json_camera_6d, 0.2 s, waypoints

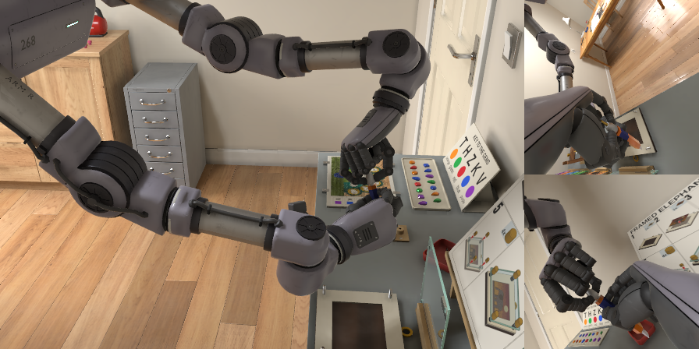R 205 42 979, 29 -30 91, 89 -28 -37, 8, tips 15 34 124, 21 58 125, 5 57 125, -12 43 56, -28 40 51. L 197 19 977, 23 97 12, 96 -24 14, 3, tips 15 -33 107, 22 -57 109, 5 -45 63, -12 -43 56, -28 -40 51. Base. Camera 712, -3 -87 -49
{"right": {"position": [0.205, 0.042, 0.979], "rotation": [-0.363, -0.913, -0.185, 0.887, -0.278, -0.369], "gripper": 0.008, "thumb": [0.015, 0.034, 0.124], "index": [0.021, 0.058, 0.125], "middle": [0.005, 0.057, 0.125], "ring": [-0.012, 0.043, 0.056], "little": [-0.028, 0.040, 0.051]}, "left": {"position": [0.197, 0.019, 0.977], "rotation": [-0.163, -0.084, 0.983, 0.960, -0.242, 0.138], "gripper": 0.003, "thumb": [0.015, -0.033, 0.107], "index": [0.022, -0.057, 0.109], "middle": [0.005, -0.045, 0.063], "ring": [-0.012, -0.043, 0.056], "little": [-0.028, -0.040, 0.051]}, "base": [0.000, 0.000, 0.000]}

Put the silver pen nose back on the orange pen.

{"right": {"position": [0.204, 0.042, 0.980], "rotation": [-0.364, -0.912, -0.187, 0.890, -0.281, -0.360], "gripper": 0.000, "thumb": [0.020, 0.069, 0.107], "index": [0.020, 0.042, 0.118], "middle": [0.005, 0.037, 0.113], "ring": [-0.012, 0.042, 0.056], "little": [-0.027, 0.040, 0.051]}, "left": {"position": [0.196, 0.019, 0.978], "rotation": [-0.320, -0.049, 0.946, 0.917, -0.267, 0.297], "gripper": 0.004, "thumb": [0.015, -0.033, 0.107], "index": [0.022, -0.058, 0.109], "middle": [0.005, -0.045, 0.063], "ring": [-0.012, -0.042, 0.056], "little": [-0.028, -0.039, 0.051]}, "base": [0.000, 0.000, 0.000]}
